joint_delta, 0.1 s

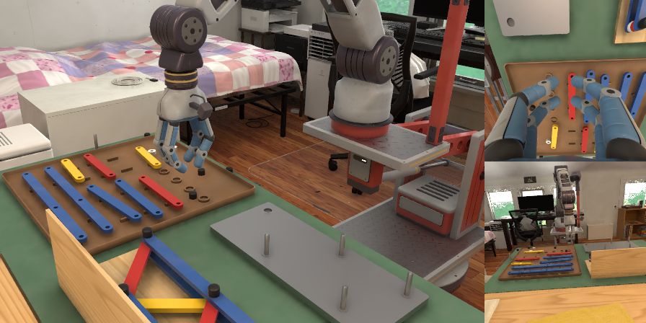R joints -5 36 88 0 56 5, 927 58 113, 0 1 -100, 100 -1 0, 17, tips 18 -17 147, 18 17 147, -18 16 147, -18 -16 147. Torso joints 291. Base. Camera 1381 802 508, -57 -71 -42, -78 62 1

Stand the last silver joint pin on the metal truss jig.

R553500499497501449501t500500500i500500500m500500500r500500500
